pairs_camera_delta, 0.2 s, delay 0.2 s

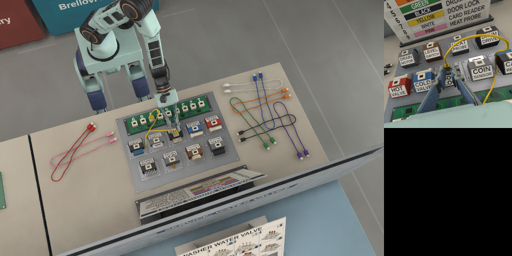R -80 0 1583, 24 91 35, -94 30 -15, 15. Base. Camera 1550, 3 -37 -93

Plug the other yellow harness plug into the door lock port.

position x=-1 y=+1 z=+5 rotation rx=+0.0 ry=+0.0 rz=+0.0 grip=-15 | base forward=+0 left=+0 turn_left=+0.0
